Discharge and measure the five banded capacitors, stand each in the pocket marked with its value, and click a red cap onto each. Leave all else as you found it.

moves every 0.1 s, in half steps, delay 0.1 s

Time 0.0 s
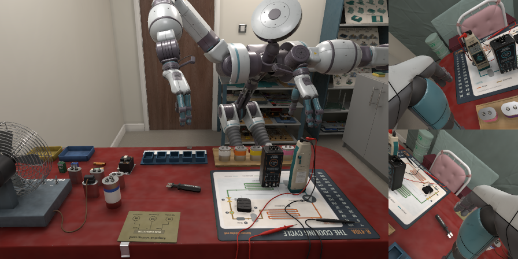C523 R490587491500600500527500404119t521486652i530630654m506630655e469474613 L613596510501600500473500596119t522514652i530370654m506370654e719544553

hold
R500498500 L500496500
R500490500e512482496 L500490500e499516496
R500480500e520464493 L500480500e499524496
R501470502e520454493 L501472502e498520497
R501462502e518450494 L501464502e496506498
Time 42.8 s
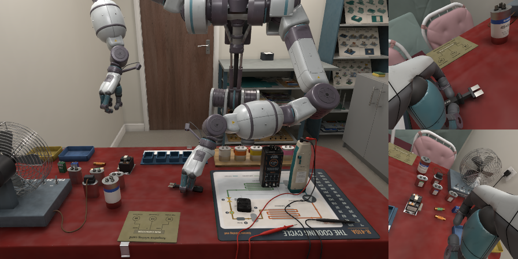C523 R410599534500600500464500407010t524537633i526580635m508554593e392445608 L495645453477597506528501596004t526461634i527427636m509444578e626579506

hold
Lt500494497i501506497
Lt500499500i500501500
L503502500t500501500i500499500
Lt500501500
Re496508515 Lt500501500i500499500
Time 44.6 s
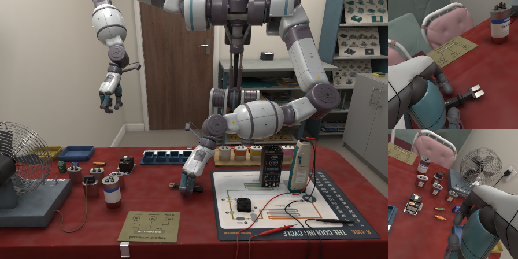C523 R410599534500600500464500407010t524537633i526580635m508554593e390456626 L495645454478597506529501596017t524468633i525415635m509446593e626580506

Re498520527
Re498518524
Re499522526
R500500500e499522526
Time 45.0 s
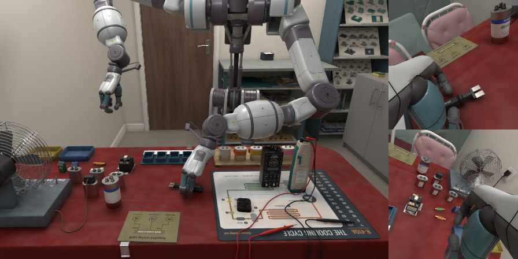C523 R410599534500600500464500407010t524537633i526580635m508554593e389460631 L495645453478597506528501596017t524468633i526415635m509446593e626579507

Re499520526
R500498497
R512500483500498500500
R527498462500494500500 L500496500
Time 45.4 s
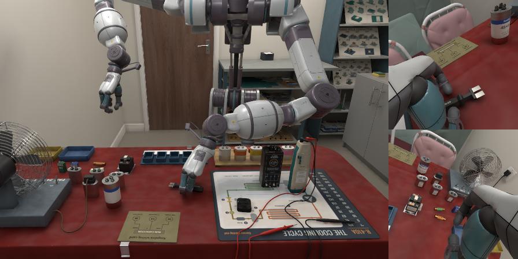C523 R410599534500600500464500407010t524537633i526580635m508554593e389464635 L495645453478597506529501596017t524468633i526415635m509446593e626579507

R545498436500490500500 L500474497
R556498418500486500500 L504450495500504500500e513478480
R567496402500484500500 L517426480496514495500e526454461
R572496396498484501500 L532412463496524491500e538430447
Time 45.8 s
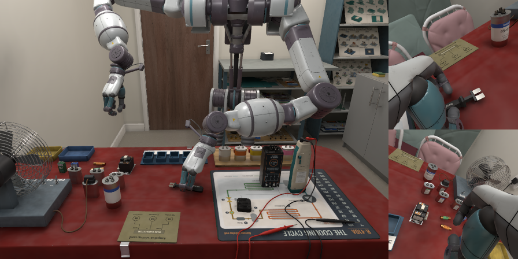C523 R418598522500600500470500405010t524537633i526580635m508554593e386473630 L495640453478597506529501596017t524468633i526415635m509446593e627578505

R576496391498484501500 L549404446494536485500e549410438
R577496390498482501500 L560400437492544483500e556396435
R579496391500482500500 L571406432492552483500e564388442
R577496392499482498500e517648420 L580414433494556485500e567386452
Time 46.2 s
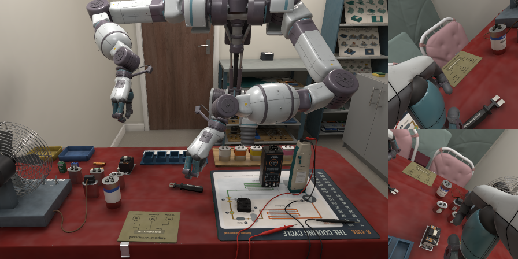C523 R433598501500600500481500402010t524537633i526580635m508554593e383502621 L504622444488599504550503587017t524468633i526416635m509446593e636562494

R578496394499484498500e526632408 L585428436495560486500
R581500397499484498500 L588446444496562491500
R584502402499486498500 L588466451499562496500e558412484
R580502407498486497500 L586476458500562497500e548406484
